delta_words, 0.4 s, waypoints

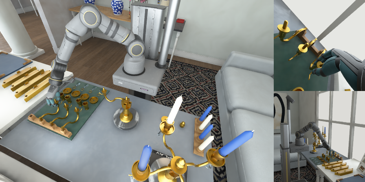R -421 595 471, -2 100 -6, -34 -7 -94, 10, tips 12 26 106, 21 48 105, 5 48 106. Base. Camera 656, 5 70 71, 100 -7 0

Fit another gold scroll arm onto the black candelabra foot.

R right 1 up 4 away 2 tipnear 2 tipleft 1 close 10t499511497i498494498m500493497 B500500500
